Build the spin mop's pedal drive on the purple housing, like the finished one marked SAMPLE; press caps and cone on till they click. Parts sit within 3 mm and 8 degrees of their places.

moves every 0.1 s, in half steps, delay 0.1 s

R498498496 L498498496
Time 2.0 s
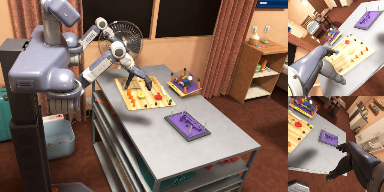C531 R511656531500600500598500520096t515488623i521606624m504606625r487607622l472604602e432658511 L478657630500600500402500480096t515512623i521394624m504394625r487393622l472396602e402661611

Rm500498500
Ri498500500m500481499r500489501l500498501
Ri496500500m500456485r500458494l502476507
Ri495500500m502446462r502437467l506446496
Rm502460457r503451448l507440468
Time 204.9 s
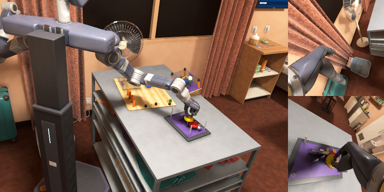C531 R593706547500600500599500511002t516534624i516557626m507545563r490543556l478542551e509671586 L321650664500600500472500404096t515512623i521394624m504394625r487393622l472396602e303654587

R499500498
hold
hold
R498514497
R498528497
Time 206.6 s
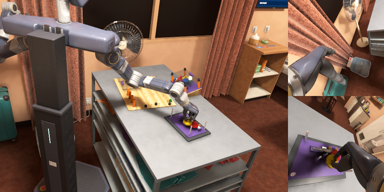C531 R593713546500600500599500511006t515531625i515559626m507545563r490543556l478542551e507674584 L321650664500600500472500404096t515512623i521394624m504394625r487393622l472396602e303654587

Rt500496500i499505499m500500502r500499502l500499501
Rt500499500i500504499m500499507r500498506l500499503
Rm500500505r500499504l500499503
Ri500501500m500500503r501497504l501498505
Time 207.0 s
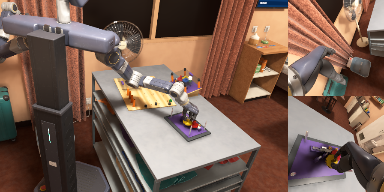C531 R593713546500600500599500511010t515529625i515565625m507544568r490541560l478541554e507674584 L321650664500600500472500404096t515512623i521394624m504394625r487393622l472396602e303654587

Rm500498504r500498504l500499503
Rm500498504l500500503
Rr500500502l500500502
Rm499501502r500501502l501499502
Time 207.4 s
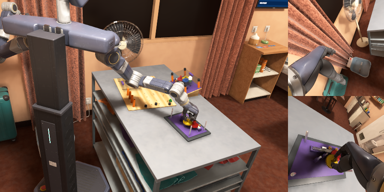C531 R593713547500600500599500511009t516529625i515565625m506543573r490540565l479539559e507674584 L321650664500600500472500404096t515512623i521394624m504394625r487393622l472396602e303654587

Rl501500501
Rt500498500i500501500l500500501
R498476501t500490500i500509500m500501501l500500501
R496446508t500482500i500518500e510480517
R483446535t500484500m500500501e488482531
R467468569
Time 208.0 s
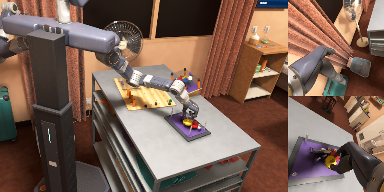C531 R592705548500600500599500511029t515517625i515578626m506544574r490540566l478539560e506671588 L321650663500600500472500404096t515512623i521394624m504394625r487393622l472396602e303654587

R456488589
R453500594
R453504594
R454506593e420504526
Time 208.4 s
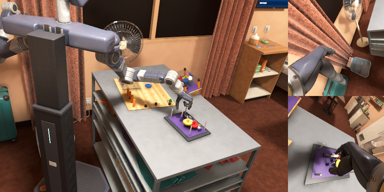C531 R583703568500600500599500511038t515510625i515583625m506543574r490540566l479539560e489674595 L321650664500600500472500404096t515512623i521394624m504394625r487393622l472396602e303654587

R454506593e423498524
R454506596
R454506596
R455506595
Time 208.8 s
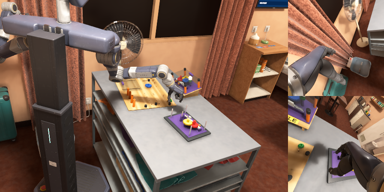C531 R573705589500600500599500511038t515510625i515583625m506543574r490540566l479539560e473674598 L321650664500600500472500404096t515512623i521394624m504394625r487393622l472396602e303654587

R454506593
R455504595
R454504596e451484511
R454506596e457482512
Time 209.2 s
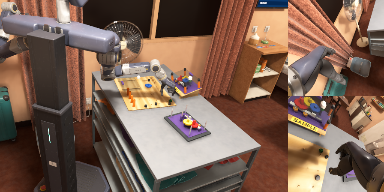C531 R563706610500600500599500511038t515510625i515583625m506543574r490540566l479539560e461672600 L321650664500600500472500404096t515512623i521394624m504394625r487393622l472396602e303654587

R453506594e463484507
R454506593e472484506
R455504595e479482508
R455506595e485482511
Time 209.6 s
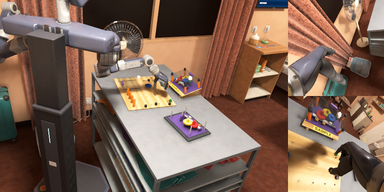C531 R552707631500600500599500511038t515510625i515583625m506543574r490540566l479539560e454668601 L321650664500600500472500404096t515512623i521394624m504394625r487393622l472396602e303654587

R455506595e489482513
R454506593e496480515
R456506592
R460510587
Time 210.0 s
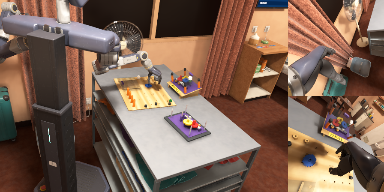C531 R542708653500600500599500511038t515510625i515583625m506543574r490540566l479539560e452664604 L321650664500600500472500404096t515512623i521394624m504394625r487393622l472396602e303654587

R470522564
R483534535
R494528512
R498512501
